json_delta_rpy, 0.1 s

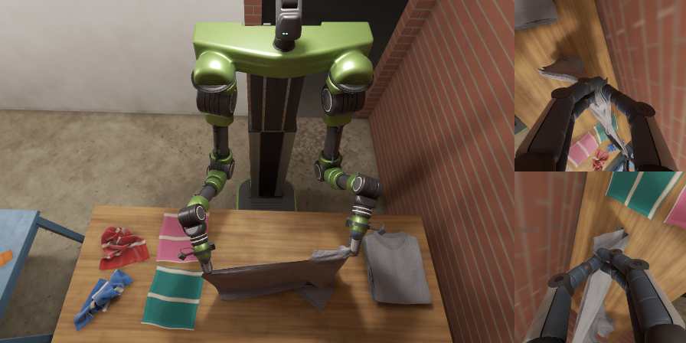R 607 -274 1196, 45 6 -89, -82 -38 -44, 0, tips 0 -7 146, 12 4 147, -12 5 148. L 567 252 1316, 56 0 -83, 74 -44 51, 0, tips 0 10 146, 12 -4 147, -12 -4 147. Base. Camera 752 -91 2293, -46 1 -89, 1 100 0

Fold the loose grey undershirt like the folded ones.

{"right": {"position": {"x": -9.1, "y": -0.1, "z": -8.0}, "rotation": {"roll": 0.0, "pitch": 1.3, "yaw": 0.0}}, "left": {"position": {"x": -7.9, "y": 0.1, "z": -7.6}, "rotation": {"roll": -0.1, "pitch": 1.2, "yaw": -0.4}}}
